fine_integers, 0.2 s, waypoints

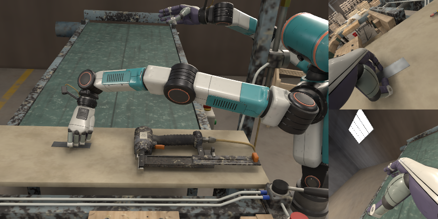R 654 147 359, 53 80 -28, 84 -54 7, 93, tips 15 -10 122, 21 103 119, 4 105 123, -13 105 119, -28 101 98. L 624 606 -4, 12 13 -98, 68 -74 -2, 6, tips 18 -28 104, 18 -66 105, 7 -32 77, -8 -29 70, -16 -30 60. Camera -176 1099 618, 57 -68 -46, -74 -67 6
65364,14734,35900,-18708,-10841,-14546,9310,1486,-973,12204,2127,10339,11906,395,10507,12291,-1254,10536,11947,-2836,10149,9843,62373,60591,-358,-28426,-11030,-2404,605,1765,-2809,10399,1800,-6606,10526,672,-3222,7726,-837,-2896,6997,-1646,-3048,5991

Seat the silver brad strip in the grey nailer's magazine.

65417,14839,35829,-18663,-10856,-14590,9310,1481,-970,12204,2128,10337,11907,393,10506,12291,-1256,10535,11947,-2838,10148,9843,62275,60599,521,-28429,-10992,-2467,0,1759,-3144,10277,1900,-6035,10309,673,-3121,7326,-837,-2846,6599,-1635,-3067,5819
